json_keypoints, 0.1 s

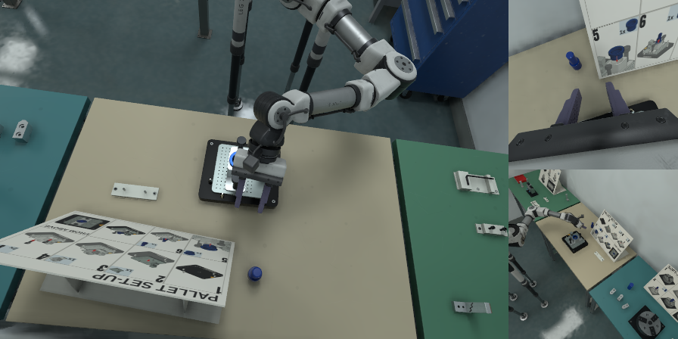R 837 -69 136, 66 -8 -75, -13 -99 0, 43. Base. Camera 1048 -114 777, -42 7 -90, -8 99 11
{"arm": {"points": [758.6, -58.8, 226.4, 841.3, -37.6, 136.3, 833.2, -100.3, 136.3]}, "base": [0.0, 0.0, 0.000]}

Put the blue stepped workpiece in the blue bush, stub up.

{"arm": {"points": [809.0, -46.0, 216.4, 891.0, -22.7, 126.3, 884.7, -85.5, 126.3]}, "base": [-0.1, 0.0, 0.000]}
